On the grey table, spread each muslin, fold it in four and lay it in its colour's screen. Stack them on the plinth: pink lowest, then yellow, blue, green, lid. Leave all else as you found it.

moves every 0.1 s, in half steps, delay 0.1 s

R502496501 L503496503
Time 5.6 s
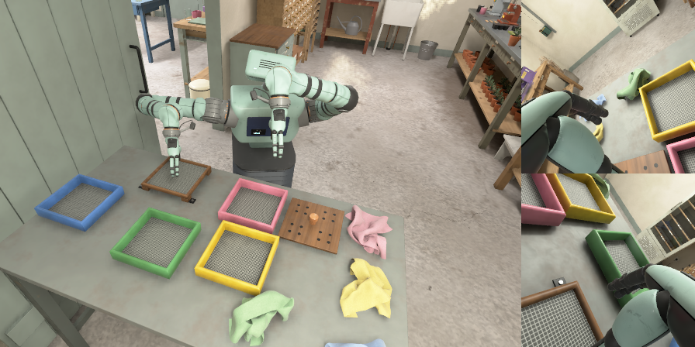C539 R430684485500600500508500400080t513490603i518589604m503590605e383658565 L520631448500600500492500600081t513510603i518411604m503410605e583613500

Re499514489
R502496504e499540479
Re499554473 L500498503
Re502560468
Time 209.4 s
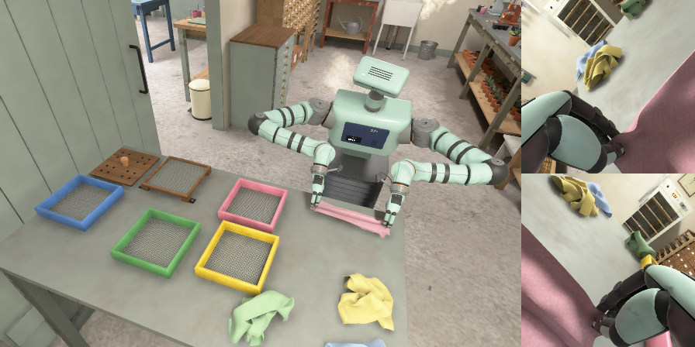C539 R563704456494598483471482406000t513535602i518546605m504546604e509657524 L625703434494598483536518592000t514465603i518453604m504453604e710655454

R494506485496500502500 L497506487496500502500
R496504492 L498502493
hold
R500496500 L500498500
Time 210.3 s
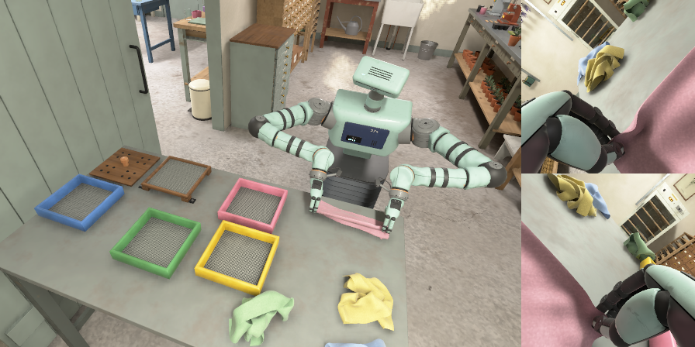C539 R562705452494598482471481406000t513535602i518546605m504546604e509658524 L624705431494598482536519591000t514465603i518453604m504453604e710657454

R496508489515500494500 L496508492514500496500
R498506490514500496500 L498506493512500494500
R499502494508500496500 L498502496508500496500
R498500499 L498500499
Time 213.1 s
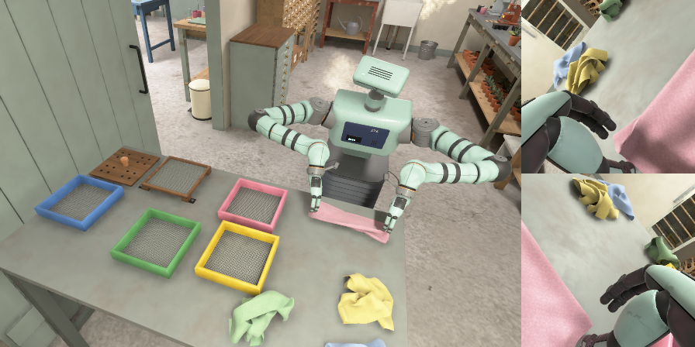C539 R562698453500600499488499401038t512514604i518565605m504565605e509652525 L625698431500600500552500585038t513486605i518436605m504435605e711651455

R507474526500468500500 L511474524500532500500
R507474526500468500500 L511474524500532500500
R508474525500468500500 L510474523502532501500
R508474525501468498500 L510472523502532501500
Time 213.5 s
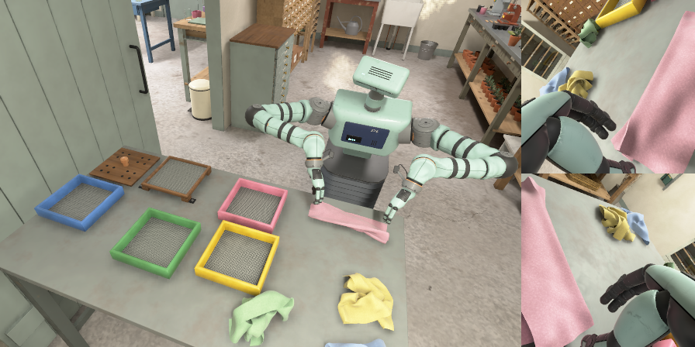C539 R564692459499600499516499401038t512514604i518565605m504565605e505649533 L627692436499600500574500567038t513486605i518436605m504435605e719649459

R507474523501468498500 L510474523500532500500
R505478519500474500500 L508480519500526500500
R504486514500484500500 L506484512500516500500
R502492507500492500500 L503492505501508498500
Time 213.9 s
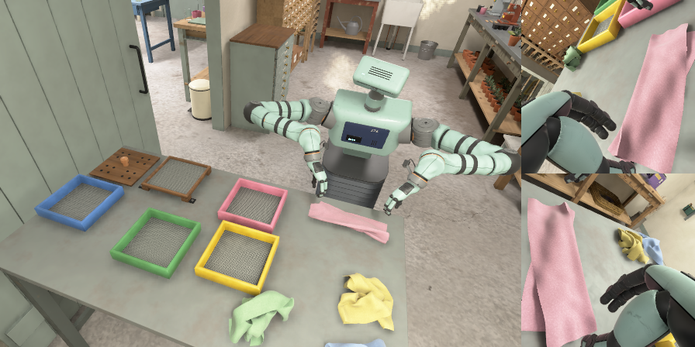C539 R565688463500600499534499406038t512514604i518565605m504565605e504648537 L629688440499600500585501552038t513486605i518436605m504435605e723648461

L500496503
hold
hold
R502510501 L499510502
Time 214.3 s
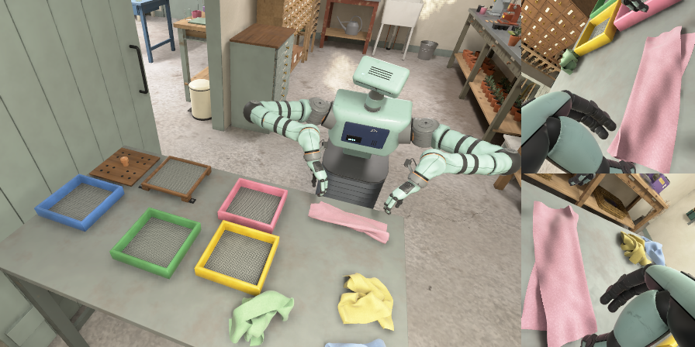C539 R565688463500600499535499406038t512514604i518565605m504565605e504648537 L629688440500600501586500551038t513486605i518436605m504435605e722648461

R504526498 L496526502499502502500
R507542495500498500500 L492542501
R505550494498496499500 L490552497499502502500
R505554494 L488556498499504502500
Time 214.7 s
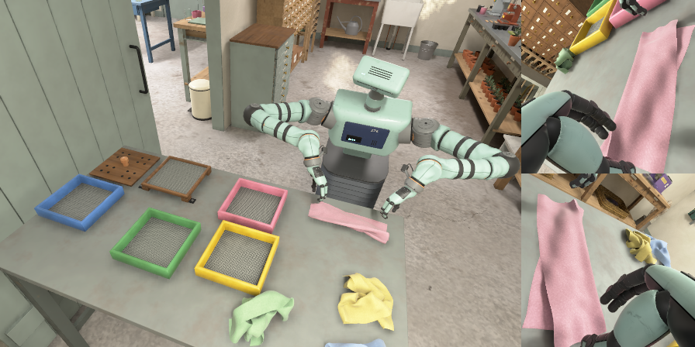C539 R566697461500600499537499407038t512514604i518565605m504565605e504653535 L627697440499600500587501550038t513486605i518436605m504435605e721653460

R505554494498498499500 L489554501499504502500
R505546497498498499500 L492544501499502502500
R504534498 L494534501
R503522500 L499524502499500502500
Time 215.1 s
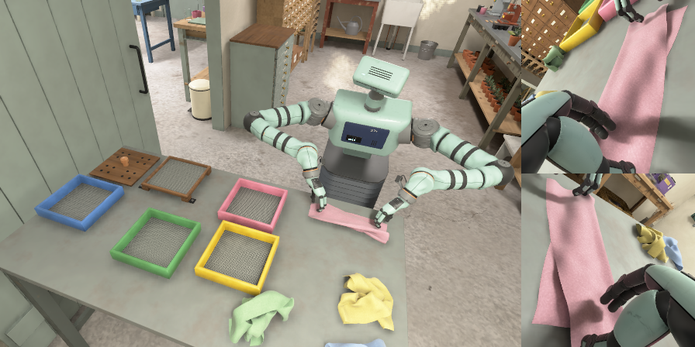C539 R567708460501600498538498407038t512514604i518565605m504565605e504660534 L625708439498600500588502548038t513486605i518436605m504435605e720659458

R502514501 L500514500
R500510503 L502508501
R500506503 L500506503
hold
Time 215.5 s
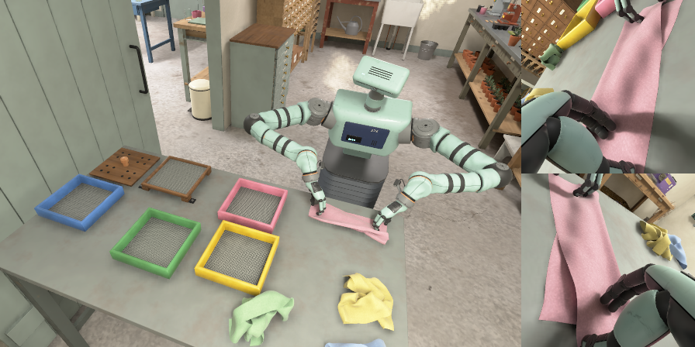C539 R567710460501600498538498407038t512514604i518565605m504565605e504662534 L625710439498600499588502548038t513486605i518436605m504435605e720661459

hold
Rt501499500
hold
Rm500499500 Lt501500500
hold
Rt501502500i500497500m500497500 Lt501496500i500502500m500503500
Rt501508500i500492500m500492500 Lt501491500i500508500m500508500
Rt501509500i500490500m500491500 Lt501488500i500511500m500512500
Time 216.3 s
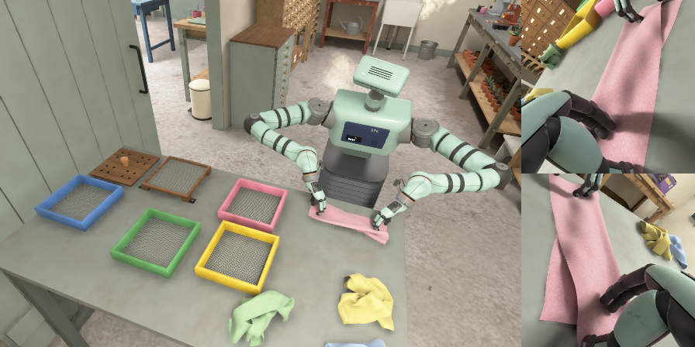C539 R567710460501600498538498408034t512515604i518562605m504562605e504662534 L625710439498600499588502548034t512485605i518438605m504438605e720661458

Rt501506500i500497500m500499500 Lt501495500i500502500m500501500
Rt501510498i500494498m500498499 Lt501489498i500505499m500502499
Rt501514497i500492498m500496499 Lt501485496i499508498m500504498
hold
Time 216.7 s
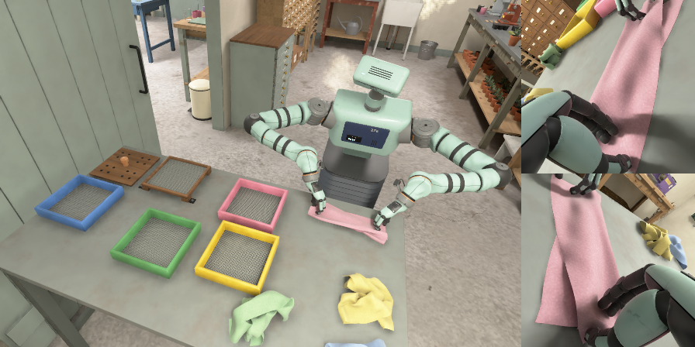C539 R567711460501600498538498407017t513526603i518555604m504557604e504662534 L625711439498600499588502548017t513474603i518446605m503443605e720661458

hold
Rt500505499i499495499m500497500 Li500504499m500503500
Rt500504499i499495499m500497500 Lt500497499
Rt500504499i499495499m500497500 Li500503499m500502500
Rt500505499i500495499m500497500 Lt500498500m500502500
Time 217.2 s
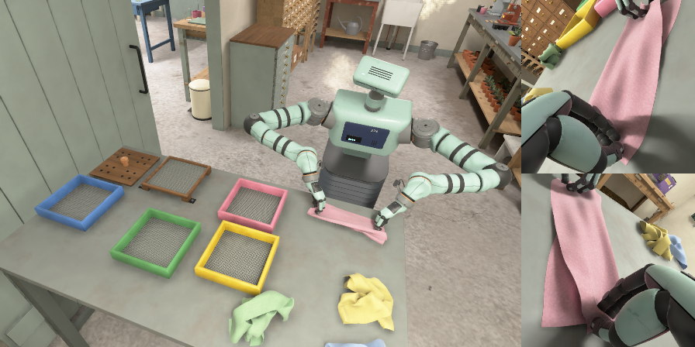C539 R567711460501600498538498408006t514533602i517551604m504553604e504662534 L625711439498600499588502548002t513464601i517452603m504448604e720661459

Ri500495499m500497500 Lt500498500i500502500m500502500
Ri500495499 Lt499509503i501495502m500498501
Rt500503499i500496499 Lt499510503i501494502m500497501
Rt500501500i500497500 Lt499510503m500496502
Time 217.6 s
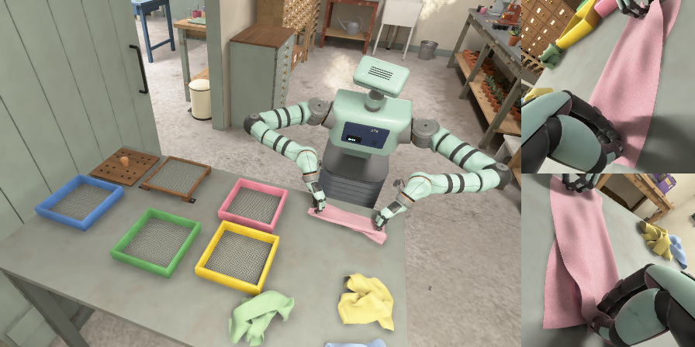C539 R567711460501600498538498407003t514534602i517549604m504550604e504662534 L625711439498600499588502548003t513466602i517451604m504449604e720661459

Rt499500500i500499500 Lt500506502
Rt499498501 Lt500505502
Rt499499501 Lt500502502m500500501
Rt500504499i500496499m500498500 Lt500497501i500503501m500505501
Rt501509497i500494498m500497499 Lt500496500m500505500
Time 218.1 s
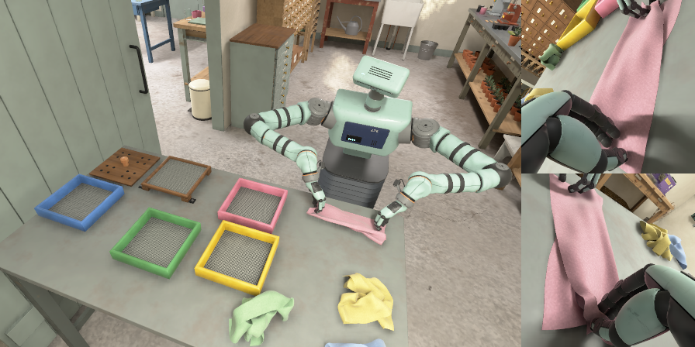C539 R567711460501600498538498407004t513532603i517549604m504550604e504662534 L625711439498600499588502548011t512471604i518447605m504447605e720661459

Ri500493498m500496499 Lt500495500i500505500m500506499
Rt501509497 Lt500494500i500507500m500506500
Li500507500m500506500
Lt500494500i500507500m500505500
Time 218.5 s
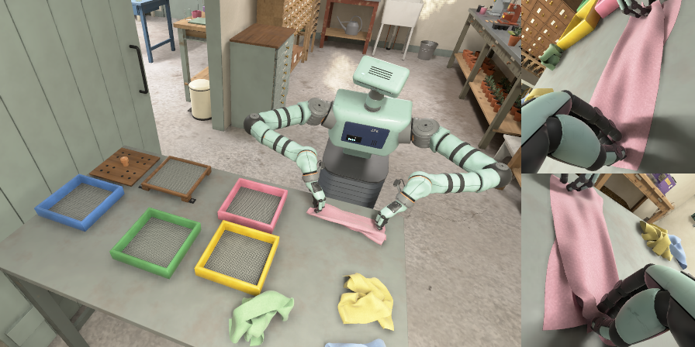C539 R567711460501600498538498407001t513534603i518547604m504548604e504662534 L625710439498600499588502548000t512466605i518453606m504454606e720661459

Ri499494498 Lt500493499i500508498m500507499
Rm500497499 Li499504499m500502499
Rt501509497 Lt501491497i499506498m500503498
Lt502484495i498511496m500505498
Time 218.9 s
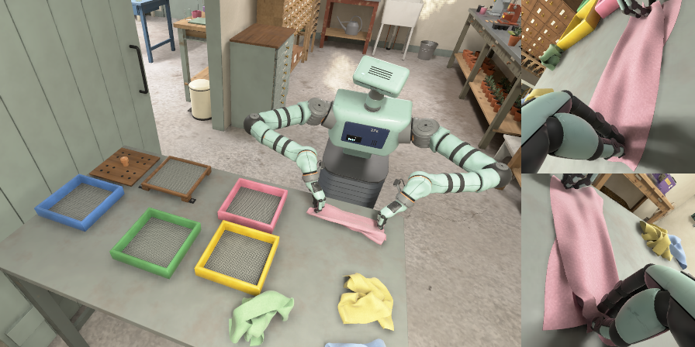C539 R567711460501600498538498407001t513534603i517547604m504548604e504662534 L625710439498600499588502548000t512464605i519457606m503458606e720661458

Lt502482494i498513495m500507498
Ri500493498 Lm501506498
Rm500497499 Lm501505498
Li501513495
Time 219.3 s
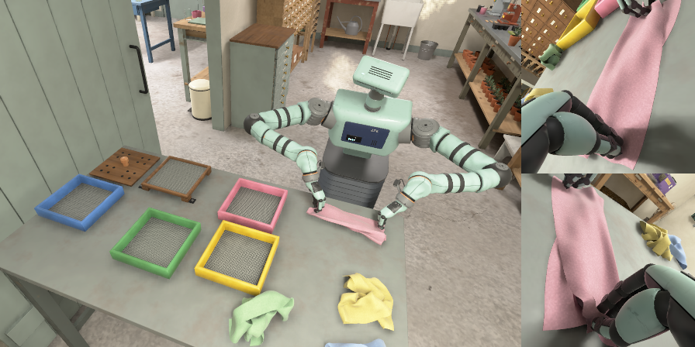C539 R567710460501600498538498408001t513534603i517547605m503548604e504662534 L625711439498600499588502548000t510463605i515458605m503461605e720661458

hold
Rt501510496m500497499
Lt503483494m500505498
hold
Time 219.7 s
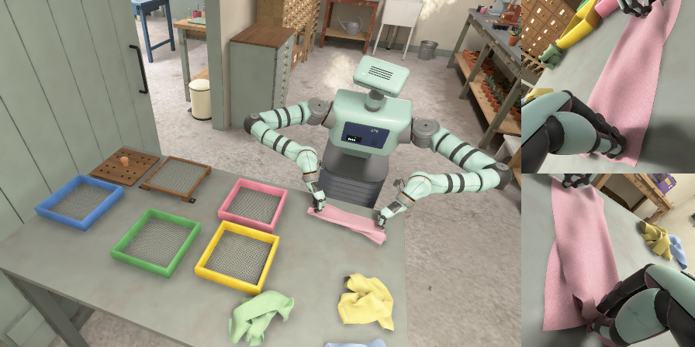C539 R567710460501600498538498408001t513534603i517547605m503548604e504662534 L625711439498600499588502548000t512461605i520460605m504461605e720661458

hold
hold
L502496501
L502494501
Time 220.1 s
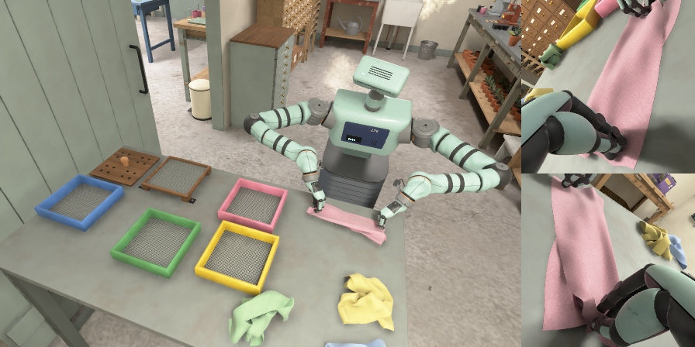C539 R567710460501600498538498408001t513534603i517547605m503548604e504662534 L625710439498600499588502548000t512460604i520460605m503462605e720661459

L500488500
L499486502
L499488502498502499500
L500490500
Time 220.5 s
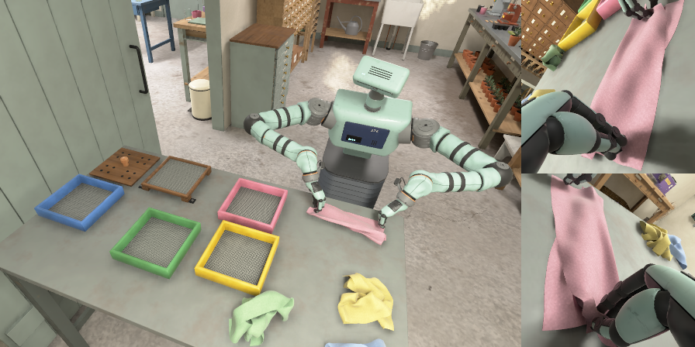C539 R567710460501600498538498407001t513534603i517547605m503547604e504662534 L625709439498600499588502548000t512460604i520460605m503462605e720660458

Lt501503500i497498501m501496500
hold
hold
L500498503t501501500i499502499
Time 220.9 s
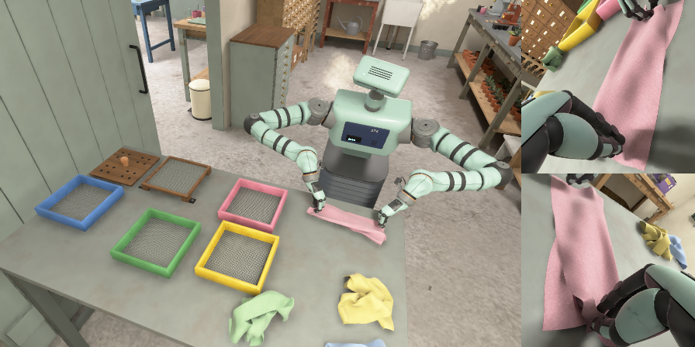C539 R567710460501600498538498408001t513534603i517547605m503547604e504662534 L625708439498600499588502547000t512462604i518457606m503459605e720660458

Lt501501500i500502499m500498500
L499496502t501510501i501493501m499491501
L498494499t501517501i501485502m499483502
L497494497500498500500t501521501i501476501m499474503
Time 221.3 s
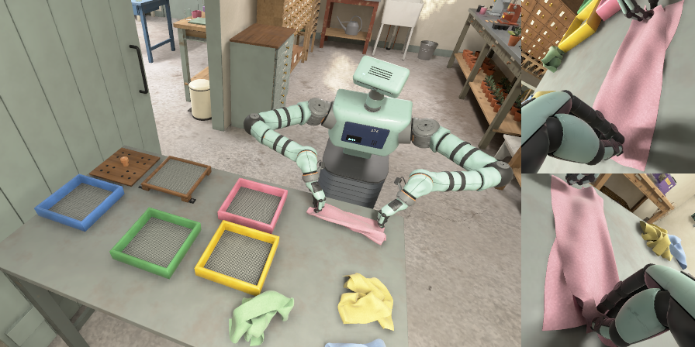C539 R567710460501600498538498408001t513534603i517547605m503547604e504662534 L625708439498600499588502547000t512465605i519454606m503455605e720660458

L494494498t500519499i499483499m500482500
Li499490498
L497496500t500507499m501498498
hold
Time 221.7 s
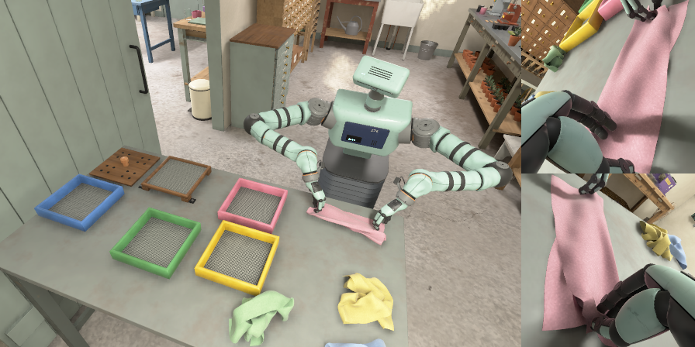C539 R567710460501600498538498408001t513534603i517547605m503547604e504662534 L624707438498600499588502548039t512486604i518435606m503434606e718659458

hold
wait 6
L497500503501502498500
L495504506501504498500
L494506508501504498500
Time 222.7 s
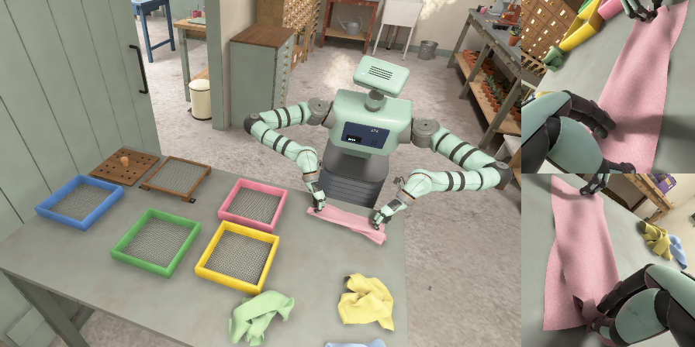C539 R567710460501600498538498408001t513534603i517547605m503547604e504662534 L623707438499600499588502548040t512487604i518434605m503435605e718660458

L492508509501506498500
L495508506e491502495
L497508503
L500506500
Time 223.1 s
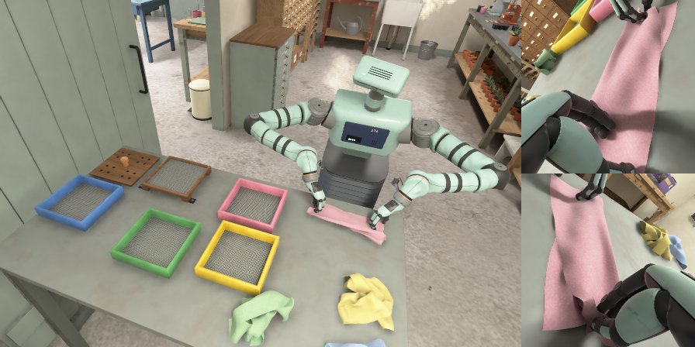C539 R567710460501600498538498408001t513534603i517547605m503547604e504662534 L622710440500600500590500545040t512487604i518434605m503435605e717660457

L500504500
hold
L502502501i499500500
Lm500499500
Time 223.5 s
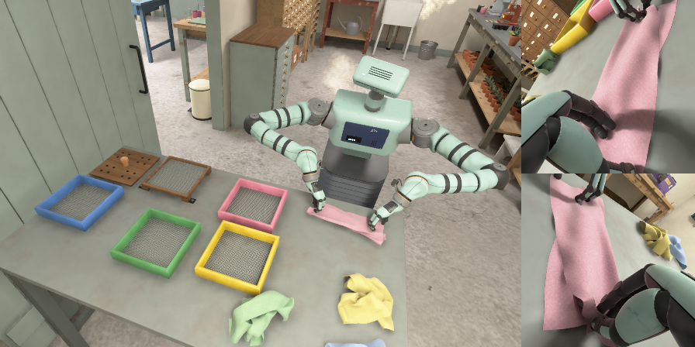C539 R567710460501600498538498408001t513534603i517547605m503547604e504662534 L622710440499600500590501544040t512487604i518434605m503435605e717661457

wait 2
Lm500499501
L502502501t500494500i500506500m500505500
L502504501t500489500i500511500m500511500
Lt500497500i500502500m500501500
Lt501492499i500505499m500502500
Lt501488497i500509498m500503499
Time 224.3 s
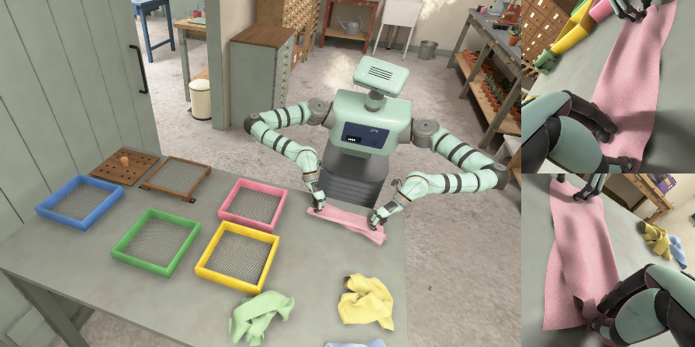C539 R567710460501600498538498408001t513534603i517547605m503548604e504662534 L622711440499600500590501545029t513481604i518439605m503440605e717661457

L502506501t501487497
hold
Lt500494499i500507499m500503500
Lm500503500
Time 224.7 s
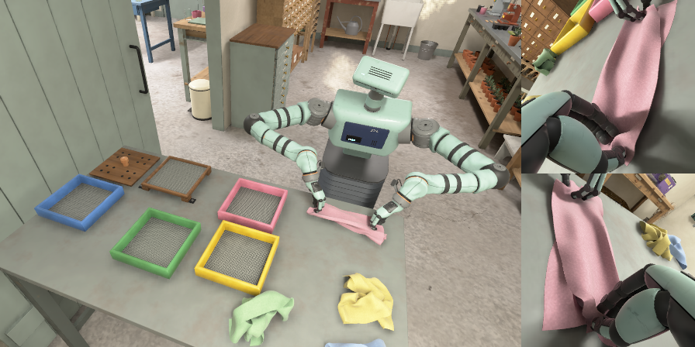C539 R567710460501600498538498408001t513534603i518547605m503548604e504662534 L621711440499600500590501545011t514468601i518446604m503444604e717661457

Lt500497500i499506499m500503500
Lt500497500i499506499m500503500
Li499506499m500503500
Lt500497499i500505499m500503500
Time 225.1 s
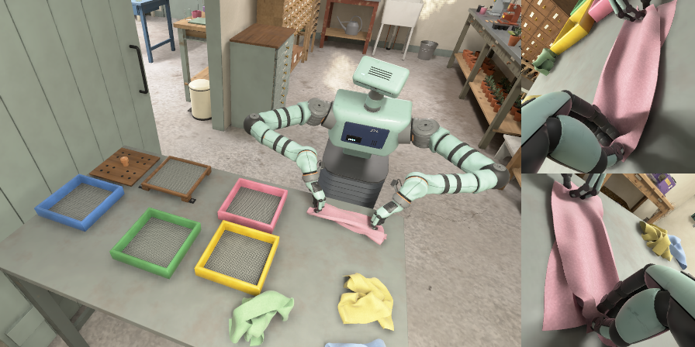C539 R567710460501600498538498408001t513534603i518547605m503548604e504662534 L622711440499600500590501545004t514465601i517450604m503448604e716661457

hold
Lt500497499i500505499m500502500
Lm500502500
Lt500497500
Li500505499m500502500
Lt500496499i500506498
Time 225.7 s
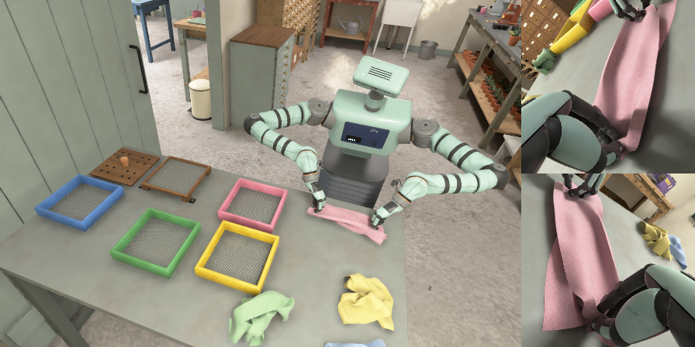C539 R567710460501600498538498408001t513534603i518547605m503548604e504662534 L622711440499600500590501545000t514464601i518451604m503450604e716661457

Lm500503499
Lt500495498i499506498
hold
hold
